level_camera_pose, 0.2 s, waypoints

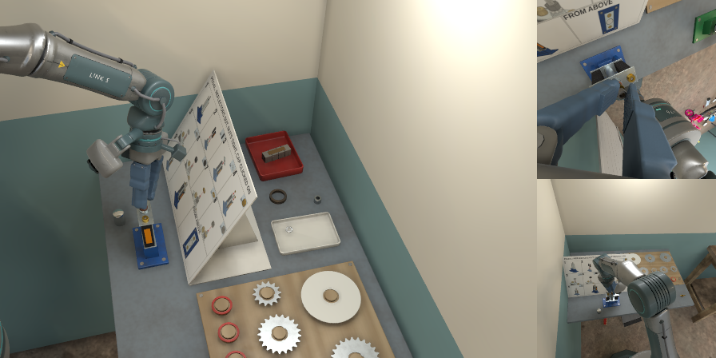R -234 973 829, -13 94 -32, -33 -34 -88, 13. Base. Camera 1145, 3 73 68, 100 -4 0
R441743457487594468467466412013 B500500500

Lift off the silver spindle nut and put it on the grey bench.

R441742457487594468467465412010
